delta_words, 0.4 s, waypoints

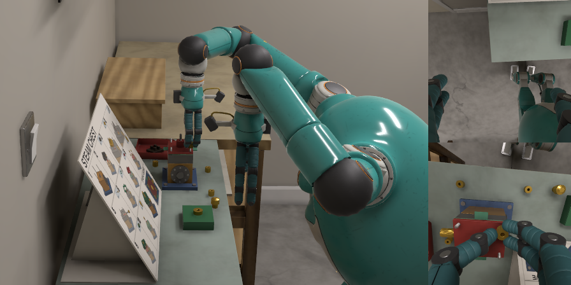R -33 665 1707, 0 100 -3, 20 -3 -98, 6, tips 0 -11 145, 12 11 146, -12 12 146. L 84 571 1263, 0 100 1, 4 -1 100, 126, tips 0 75 145, 12 -74 147, -12 -74 147. Camera 792, 2 36 93, 100 -4 0

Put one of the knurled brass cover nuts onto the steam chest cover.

R down 3 near 1 tipaway 0 close 6t500507497i500494498m500494498 L right 0
